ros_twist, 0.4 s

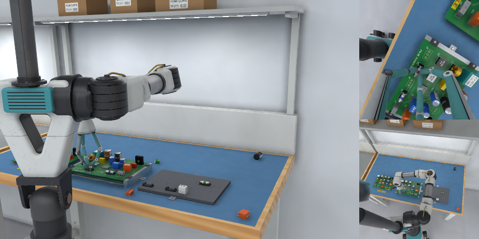R 430 22 54, 0 0 -100, 94 -35 0, 5, tips 0 -10 199, 4 6 198, -6 7 198. Base. Camera -931 -492 599, 97 9 -25, 9 -100 -2

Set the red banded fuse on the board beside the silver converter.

twist: {linear: {x: 0.000, y: 0.000, z: 0.000}, angular: {x: 0.00, y: 0.00, z: 0.00}}
gripper: {position: 0.019}
thumb: {thumb_x: 0.000, thumb_y: -0.033, thumb_z: 0.008}
index: {index_x: 0.037, index_y: 0.018, index_z: 0.012}
middle: {middle_x: -0.032, middle_y: 0.017, middle_z: 0.011}
cmd_vel: {linear: {x: 0.000, y: 0.000}, angular: {z: 0.000}}
